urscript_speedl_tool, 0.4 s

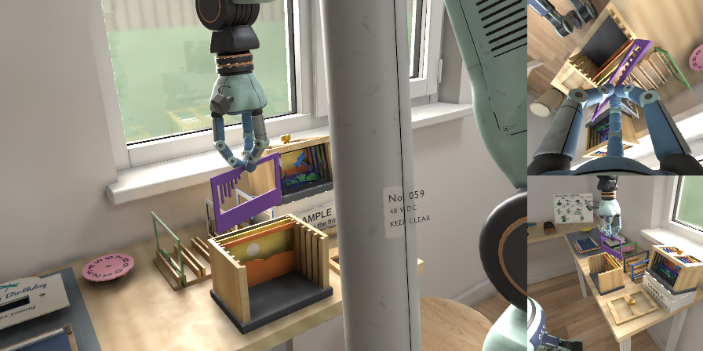R -44 218 689, 3 100 -3, -73 4 68, 0, tips 0 -9 146, 5 4 145, -6 4 146. Base. Camera 461, -2 33 94, 100 6 0

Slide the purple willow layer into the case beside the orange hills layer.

speedl(in_tool([-0.001, -0.068, 0.031, 0.03, 0.04, 0.63]), a=5)
rq_move(246)
set_thumb([0.000, 0.000, 0.000])
set_index([0.000, 0.000, 0.000])
set_middle([0.000, 0.000, 0.000])
set_base([0.000, 0.000, 0.000])
